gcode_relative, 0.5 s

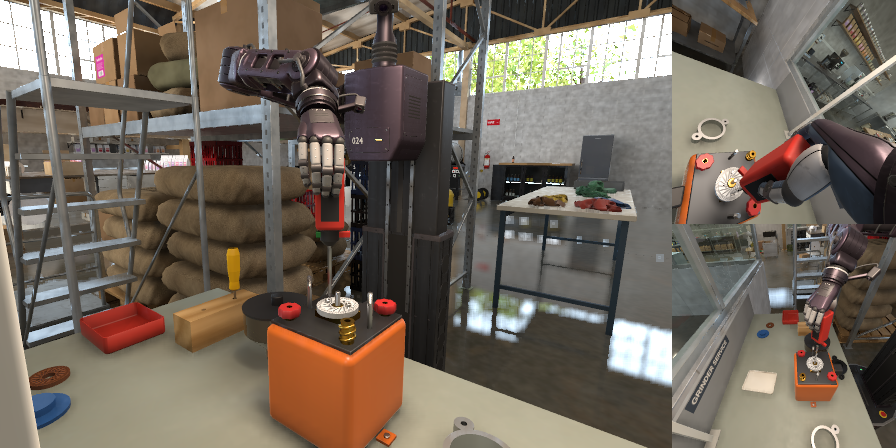R 492 173 365, 0 0 -100, 68 73 0, 36, tips 18 12 105, 17 61 106, 3 59 105, -10 58 102, -23 54 92. Base. Camera 909 504 409, -78 -60 -18, -61 79 0

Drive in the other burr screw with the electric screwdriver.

G91 G1 X0.6 Y0.2 Z11.2 A0.1 B0.1 C-4.8 S20.4
M100 (thumb) -1.6 2.2 -1.1
M100 (index) -0.1 -1.1 -0.1
M100 (middle) 0.4 -1.4 -0.1
M100 (ring) -0.4 -1.9 -0.8
